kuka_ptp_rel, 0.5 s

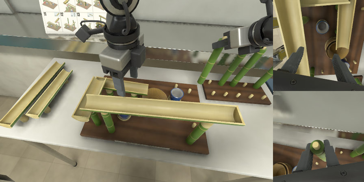R joints 106 60 -110 109 -112 42 39, 558 -218 253, 67 27 -69, 37 -93 0, 24. L joints 139 16 -134 116 -48 52 138, 356 67 240, -1 -3 -100, 95 -30 0, 64. Torso joints 445. Base. Head 8 52. Camera 115 10 512, 62 8 -78, 14 -99 0

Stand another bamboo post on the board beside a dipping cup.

R: PTP_REL {A1 -2.50, A2 -1.85, A3 -0.18, A4 5.72, A5 -8.17, A6 0.95, A7 8.77}
R: GRIP(0.1)
L: PTP_REL {A1 -17.26, A2 22.43, A3 8.72, A4 -7.58, A5 -20.43, A6 16.47, A7 -28.73}
